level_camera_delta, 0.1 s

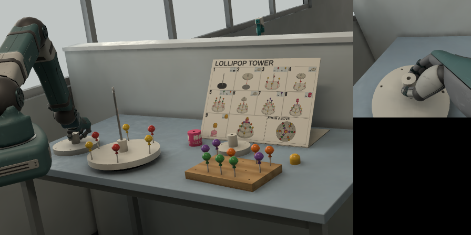R -464 550 1974, -49 71 51, 72 0 69, 24, tips 15 28 124, 21 67 125, 4 67 125. Base. Camera 598, -3 26 97, 99 13 0

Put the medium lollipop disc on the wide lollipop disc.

R500490500500500500485t502519494i499488496m500494498 B500500500
